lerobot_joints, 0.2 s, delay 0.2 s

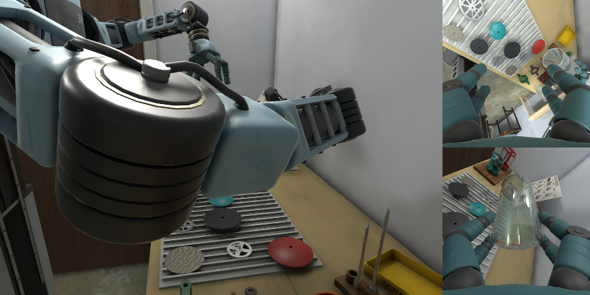R joints 59 44 -70 87 -47 51 153, 513 -25 1034, 1 93 -37, 76 23 60, 56, tips 19 -35 131, 19 37 131, -19 38 131, -19 -37 131. L joints 109 85 -98 124 -65 75 -5, 400 236 1115, 12 -47 -88, 70 -59 41, 83, tips 19 50 131, 19 -49 132, -19 -49 132, -19 49 132. Torso joints 760. Base. Camera 284 -582 1201, 17 93 -32, 98 -18 -1
{"right_j1.pos": 59.3, "right_j2.pos": 43.8, "right_j3.pos": -70.4, "right_j4.pos": 87.2, "right_j5.pos": -46.6, "right_j6.pos": 51.1, "right_j7.pos": 152.8, "right_grip.pos": 50, "right_thumb_x.pos": 19.3, "right_thumb_y.pos": -34.9, "right_thumb_z.pos": 130.7, "right_index_x.pos": 18.6, "right_index_y.pos": 37.0, "right_index_z.pos": 131.1, "right_middle_x.pos": -18.6, "right_middle_y.pos": 38.4, "right_middle_z.pos": 131.1, "right_ring_x.pos": -18.6, "right_ring_y.pos": -36.7, "right_ring_z.pos": 131.2, "left_j1.pos": 108.8, "left_j2.pos": 85.1, "left_j3.pos": -97.5, "left_j4.pos": 123.9, "left_j5.pos": -65.4, "left_j6.pos": 75.1, "left_j7.pos": -5.3, "left_grip.pos": 74, "left_thumb_x.pos": 18.6, "left_thumb_y.pos": 50.3, "left_thumb_z.pos": 131.1, "left_index_x.pos": 18.6, "left_index_y.pos": -49.0, "left_index_z.pos": 131.6, "left_middle_x.pos": -18.6, "left_middle_y.pos": -49.0, "left_middle_z.pos": 131.6, "left_ring_x.pos": -18.6, "left_ring_y.pos": 49.1, "left_ring_z.pos": 131.6, "t1.pos": 759.8, "forward.pos": 0.0, "left.pos": 0.0, "turn_left.pos": 0.0}

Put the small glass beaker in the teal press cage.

{"right_j1.pos": 51.8, "right_j2.pos": 36.3, "right_j3.pos": -68.1, "right_j4.pos": 84.6, "right_j5.pos": -34.0, "right_j6.pos": 52.4, "right_j7.pos": 155.3, "right_grip.pos": 37, "right_thumb_x.pos": 18.9, "right_thumb_y.pos": -14.5, "right_thumb_z.pos": 126.2, "right_index_x.pos": 20.6, "right_index_y.pos": 4.0, "right_index_z.pos": 122.1, "right_middle_x.pos": -16.6, "right_middle_y.pos": 4.4, "right_middle_z.pos": 122.1, "right_ring_x.pos": -16.6, "right_ring_y.pos": -3.7, "right_ring_z.pos": 122.2, "left_j1.pos": 101.3, "left_j2.pos": 91.3, "left_j3.pos": -101.7, "left_j4.pos": 123.2, "left_j5.pos": -52.2, "left_j6.pos": 56.0, "left_j7.pos": -1.7, "left_grip.pos": 75, "left_thumb_x.pos": 18.6, "left_thumb_y.pos": 50.5, "left_thumb_z.pos": 131.2, "left_index_x.pos": 18.6, "left_index_y.pos": -49.9, "left_index_z.pos": 131.5, "left_middle_x.pos": -18.6, "left_middle_y.pos": -49.9, "left_middle_z.pos": 131.5, "left_ring_x.pos": -18.6, "left_ring_y.pos": 50.0, "left_ring_z.pos": 131.4, "t1.pos": 759.9, "forward.pos": -0.1, "left.pos": 0.1, "turn_left.pos": 0.0}
